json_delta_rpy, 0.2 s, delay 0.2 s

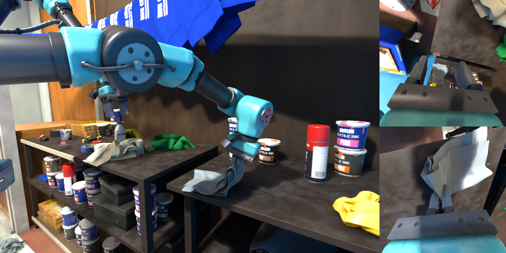R 798 -24 776, -18 23 -96, -51 81 29, 3. L 471 309 947, 13 -16 -98, 77 63 0, 62. Camera 436 -517 999, 38 91 -14, 92 -39 -2

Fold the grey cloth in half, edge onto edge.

{"right": {"position": {"x": -7.9, "y": 15.8, "z": 27.1}, "rotation": {"roll": -3.6, "pitch": 0.4, "yaw": -5.3}, "grip": 0.00}, "left": {"position": {"x": 7.4, "y": -27.7, "z": -12.8}, "rotation": {"roll": -5.2, "pitch": -3.7, "yaw": 5.1}, "grip": 0.69}}
